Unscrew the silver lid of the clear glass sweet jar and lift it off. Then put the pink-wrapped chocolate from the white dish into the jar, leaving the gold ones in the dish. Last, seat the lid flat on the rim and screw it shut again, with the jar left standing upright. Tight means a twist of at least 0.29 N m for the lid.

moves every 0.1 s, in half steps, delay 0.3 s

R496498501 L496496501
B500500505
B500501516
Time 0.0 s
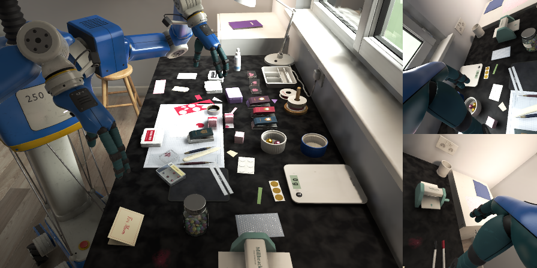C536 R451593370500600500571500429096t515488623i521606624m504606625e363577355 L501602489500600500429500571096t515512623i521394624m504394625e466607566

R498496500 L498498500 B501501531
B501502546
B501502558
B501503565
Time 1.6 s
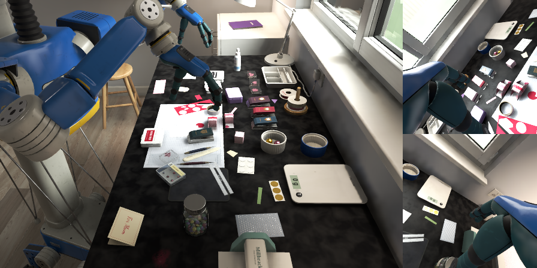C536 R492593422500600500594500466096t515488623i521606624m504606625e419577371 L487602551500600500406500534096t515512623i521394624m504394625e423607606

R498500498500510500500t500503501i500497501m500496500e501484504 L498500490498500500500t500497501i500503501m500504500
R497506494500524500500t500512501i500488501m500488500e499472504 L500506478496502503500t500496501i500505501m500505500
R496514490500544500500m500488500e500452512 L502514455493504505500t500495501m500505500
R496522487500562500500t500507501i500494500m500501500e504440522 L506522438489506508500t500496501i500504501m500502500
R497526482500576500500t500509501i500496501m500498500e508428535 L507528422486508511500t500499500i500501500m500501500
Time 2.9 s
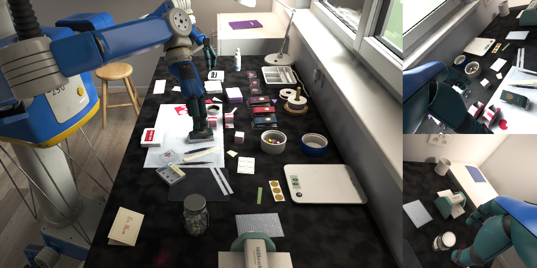C536 R492603416499600501524501403058t516515625i521584626m504590625e422552386 L490614521485597483410494544092t515507624i521400626m504399625e433602602

R497526482500584498500e530504568 L510534407482508511500
R497526482500582498500e534532545 L508534405482508511500
R497528482500582500500e537554524 L508534405482510511500
R497530480500582500500e535564512 L508534407482510511500
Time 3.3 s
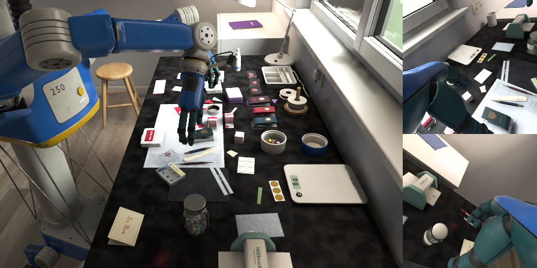C536 R491610412500600500460500408073t515503624i521591625m504591625e427546404 L493622501474593472414492551092t515507624i521400626m504399625e447609592

R495532481500584500500e530562511 L508534407482508511500
R493530481500582500500e525550516 L509534409484508511500
R493528483500582500500e522542523 L507534410484508511500
R495528483500582500500e520542523 L507534410484508511500
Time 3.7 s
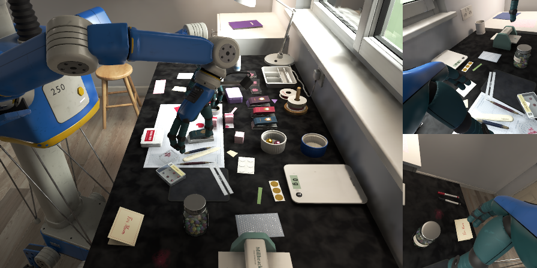C536 R491615409500600500421500439073t515503624i521591625m504591625e432553407 L494628484466587464418491557092t515507624i521400626m504399625e453617583

R497528484500582500500e516548509 L507536410482508511500
R497528484500582500500e506550477 L509534409482508511500
R495530483502584500500e497542446 L508536407484508511500
R492528479502584500500e485528427 L508534405484508511500
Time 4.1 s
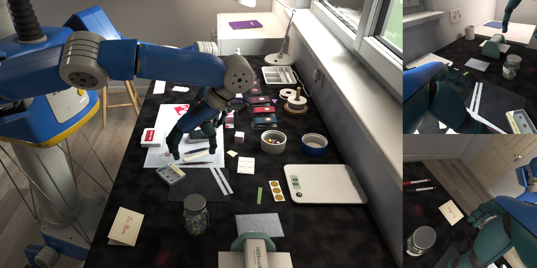C536 R491622405500600500400500498073t515503624i521591625m504591625e437564410 L496636464455578456423491563092t515507624i521400626m504399625e460628566

R492528479502582500500e477514425 L506534408484508511500
R493526483500582500500e469502426 L507534410484508511500
R495526485500584500500e461490430 L509536409484508511500
R495528485500584500500e456480435 L509536409484508511500
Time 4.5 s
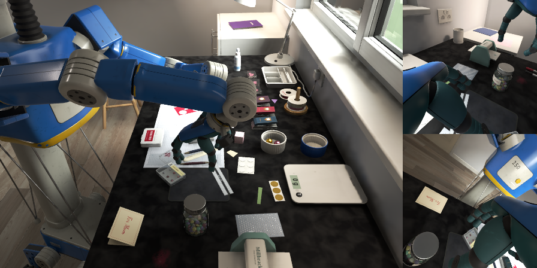C536 R491629402500600500415500553073t515503624i521591625m504591625e434569398 L498643446446568451428493569092t515507624i521400626m504399625e462635550

R495528483500584500500e449482430 L509536409482506511500
R495526483500584498500e445484426 L509536409482506511500
R495526483502584498500e444482435 L509534409484508511500
R495526485502580498500 L508530415485508509500
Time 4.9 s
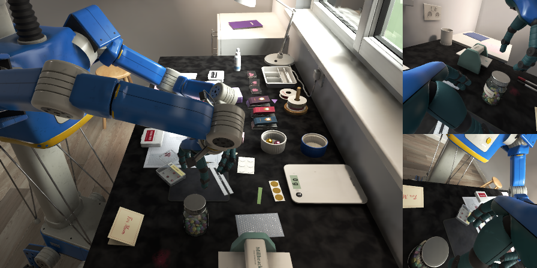C536 R491635399499600499457500590073t515503624i521591625m504591625e426565384 L500651427437558447433495574092t515507624i521400626m504399625e463639532

R496524487500574500500 L505528426487506508500
R498518490500558500500 L505522446489502506500
R499510494500538498500 L502514465493502505500
R498504498500518498500
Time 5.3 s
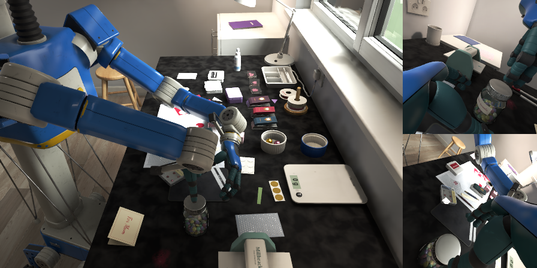C536 R490640396500600500505500600073t515503624i521591625m504591625e417561375 L502657412431548446437498578092t515507624i521400626m504399625e462637516

hold
L499496504
hold
hold
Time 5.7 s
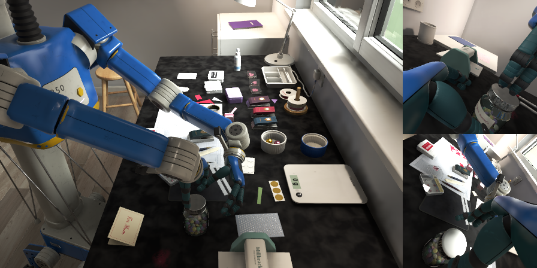C536 R490643394500600500535500594073t515503624i521591625m504591625e412558371 L502660403428542445439500579092t515507624i521400626m504399625e461633504

hold
R498496502
R499494504 L497494505
L497494507
hold
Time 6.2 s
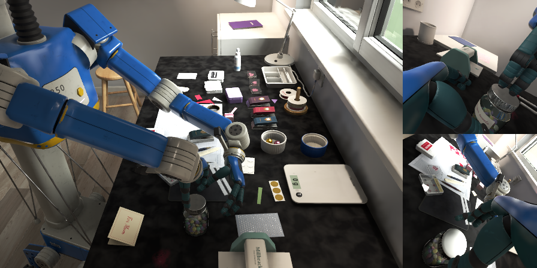C536 R490643394500600500535500594073t515503624i521591625m504591625e412558371 L502660403428542445439500579092t515507624i521400626m504399625e461633504

hold
hold
R498502502 L491500497
R496510503 L484504491
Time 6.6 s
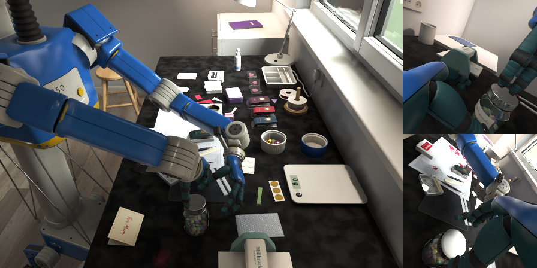C536 R490643394500600500535500594073t515503624i521591625m504591625e412558371 L502660404428542445439500579092t515507624i521400626m504399625e461634505

R496522503 L470512481
R498532502 L461518472
R498538502 L456524469500500498500
R498536502 L456524469
R498528502 L465516476
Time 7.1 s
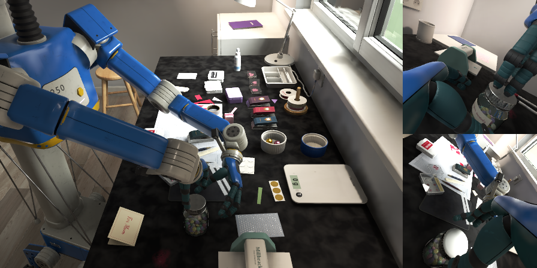C536 R490646394500600500535500594073t515503624i521591625m504591625e413560370 L499662401428542445439500579092t515507624i521400626m504399625e459636504

R498516502 L477510484
R498506502 L487504494
hold
hold
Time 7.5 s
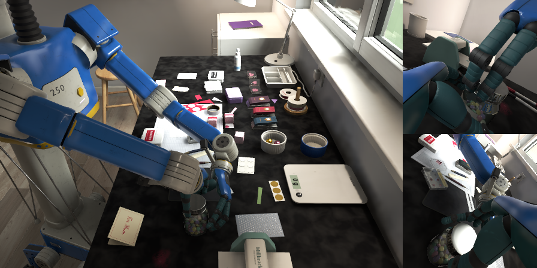C536 R490653394500600500535500594073t515503624i521591625m504591625e414564370 L491666395428543445439500579092t515507624i521400626m504399625e456639501

hold
Rt500507500i500494500m500495500 Lt500494500i500504500m500505500
hold
Rt500506500i500495500m500495500 Lt500495500i500504500m500505500
Rt500505500i500495500m500495500 Lt500495500i500503500m500505500
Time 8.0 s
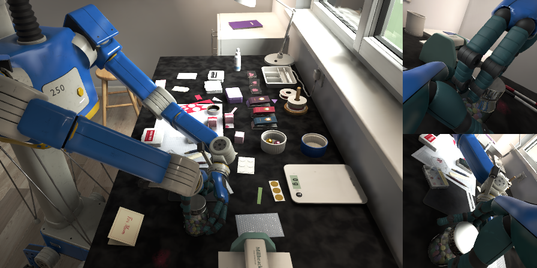C536 R490654394500600500535500594073t515503624i521591625m504591625e414564370 L490667394428543445439500579092t515507624i521400626m504399625e455639501

Rt500505500i500495500m500495500 Lt500495500i500504500m500505500
Rt500505500i500495500m500495500 Lt500495500m500505500
Rt500499500i500495500m500495500 Lt500495500i500503500m500505500
Ri500499500m500495500 Lt500495500i500503500m500505500
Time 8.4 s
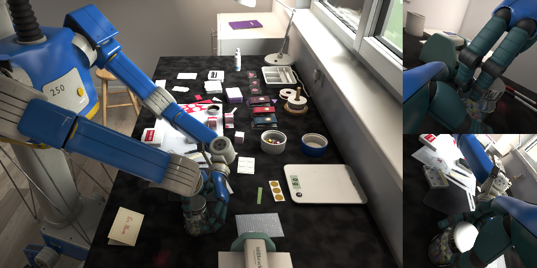C536 R490654394500600500535500594058t515511624i521583625m504584625e414564370 L491667394428543445439500579078t516499624i521406626m504406625e455639501

Rm500495500 Lt500495500i500503500m500505500
Rt500513499i500493499m500498499 Lt499500500i500503500m500505500
Rt501527496i500485498m500494498 Li500503500m500501500
Rt502536492i499479496m500491497 Lt500501500i500503500
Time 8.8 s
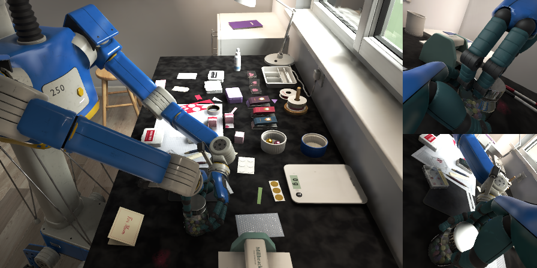C536 R490654394500600500535500594054t515510624i521580625m504579626e414564370 L491667394428543445439500579068t516494624i521410626m504413625e455639501

Rt502533492i499479496m500489497 Li500504500m500499500
Rt503534492i499477495m501488497
Rt503533492 Li500504500
Li500504500
Lt500493500i500503500m500502500
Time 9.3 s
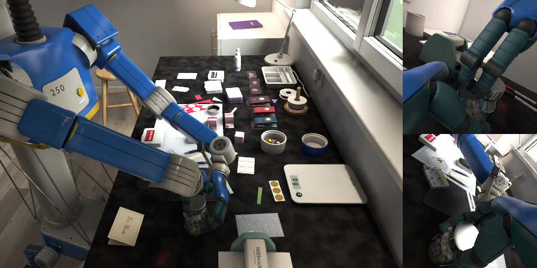C536 R490654394500600500535500594049t515514624i522579625m504578625e414564370 L491667394428543445439500579065t515495624i521416626m504413625e456639501

Lt501480499i500511499m500507499
Lt502468496i500519498m500511499
Lt502467495i499521497m500511498
Lt502466494i499523496m500513498
R498496502502496500500 L500498502t502466493
R498496502502490500500 L501500504
R498498502500478500500
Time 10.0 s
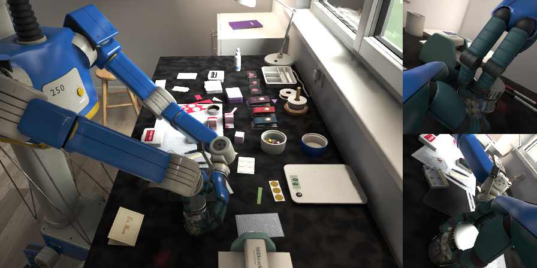C536 R490654394500600500535500594049t515514624i522579625m504578625e414564370 L490667394428543445439500579060t515491625i521417626m504415625e455639501

R499498504500470500500
R499498504500462500500
R496496503500458500500
R496496503500444500500t496534491
